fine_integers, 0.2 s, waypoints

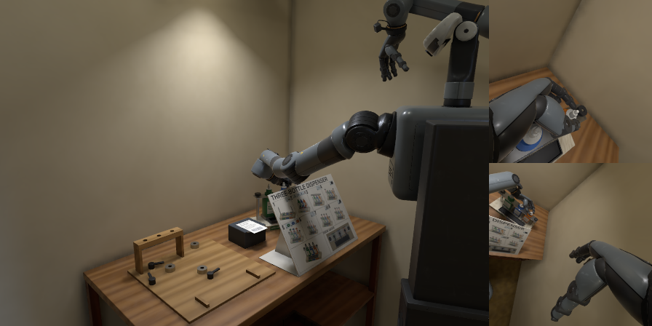R 387 117 691, -7 -39 -92, 89 39 -23, 96, tips 17 -13 122, 29 106 123, 6 107 125, -18 107 121. L 616 489 184, 16 -90 -40, -91 -30 30, 11, tips 17 -28 124, 25 -66 125, 6 -45 69, -13 -40 62. Base. Camera -967 267 653, 93 29 -23, 29 -96 -1
38697,11685,69050,15547,24862,-5632,9600,1684,-1275,12192,2906,10602,12347,560,10705,12460,-1797,10684,12107,61566,48865,18398,18124,-10590,8961,1083,1727,-2783,12358,2520,-6574,12531,560,-4457,6924,-1322,-4047,6220,0,0,0

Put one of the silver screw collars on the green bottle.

38699,11679,69052,15547,24860,-5629,9600,1682,-1267,12195,2905,10594,12351,560,10697,12462,-1797,10676,12109,61539,49107,18671,18125,-10590,8963,1156,1740,-2733,12357,2474,-6588,12530,560,-4357,7424,-1322,-4047,6620,0,1,-2
